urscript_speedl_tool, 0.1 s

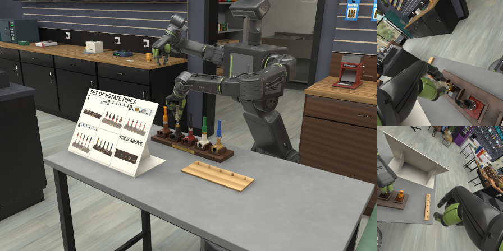R -132 290 1752, 0 100 0, -83 0 -56, 6, tips 15 32 124, 15 62 125, 7 44 74, -10 40 66, -21 39 59. L -46 502 1546, -4 100 4, 35 5 -94, 12, tips 15 -33 124, 23 -59 125, 6 -61 125, -10 -43 56, -22 -42 51. Base. Camera 642, 0 34 94, 100 -1 0

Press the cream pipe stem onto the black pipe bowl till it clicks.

speedl(in_tool([0.000, 0.000, 0.000, 0.00, 0.00, 0.00]), a=5) # right
rq_move(240) # right
set_thumb([0.000, 0.000, 0.000]) # right
set_index([0.000, 0.000, 0.000]) # right
set_middle([0.000, 0.000, 0.000]) # right
set_ring([0.000, 0.000, 0.000]) # right
set_little([0.000, 0.000, 0.000]) # right
speedl(in_tool([-0.006, -0.011, 0.011, -0.08, -0.03, 0.00]), a=5) # left
rq_move(255) # left
set_thumb([0.000, 0.000, 0.000]) # left
set_index([0.000, 0.000, 0.000]) # left
set_middle([0.000, 0.000, 0.000]) # left
set_ring([0.000, 0.000, 0.000]) # left
set_little([0.000, 0.000, 0.000]) # left
set_base([0.000, 0.000, 0.00])
